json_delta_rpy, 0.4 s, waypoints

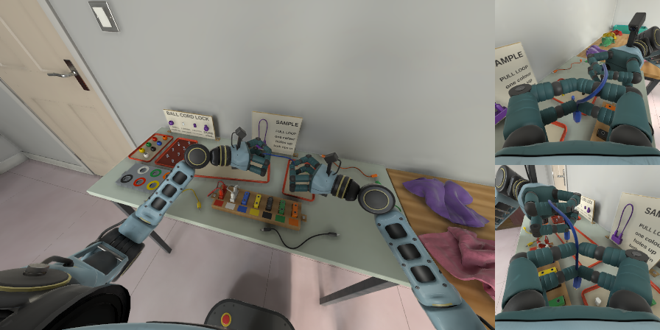R 498 -25 147, 41 89 -18, 91 -42 0, 0, tips 19 -7 109, 19 8 109, -19 7 109, -19 -6 109. L 515 28 172, 41 -90 -18, -91 -41 0, 0, tips 19 4 107, 19 -5 108, -19 -7 110, -19 7 110. Base. Camera 131 18 513, 69 16 -71, 22 -97 0

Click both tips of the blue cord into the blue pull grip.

{"right": {"position": {"x": -16.1, "y": -1.2, "z": 2.4}, "rotation": {"roll": -3.0, "pitch": 1.3, "yaw": -0.1}, "thumb": {"thumb_x": 0.0, "thumb_y": 13.7, "thumb_z": -11.8}, "index": {"index_x": 0.0, "index_y": -18.5, "index_z": -16.5}, "middle": {"middle_x": 0.0, "middle_y": -16.5, "middle_z": -15.5}, "ring": {"ring_x": 0.0, "ring_y": 16.5, "ring_z": -15.5}}, "left": {"position": {"x": -11.0, "y": -6.3, "z": -23.2}, "rotation": {"roll": 3.4, "pitch": 1.4, "yaw": 0.7}, "thumb": {"thumb_x": 0.0, "thumb_y": -11.2, "thumb_z": -9.2}, "index": {"index_x": 0.0, "index_y": 17.3, "index_z": -16.4}, "middle": {"middle_x": 0.0, "middle_y": 20.1, "middle_z": -20.4}, "ring": {"ring_x": 0.0, "ring_y": -20.0, "ring_z": -20.4}}, "base": {"forward": -0.2, "left": 0.5, "turn_left": 0.0}}
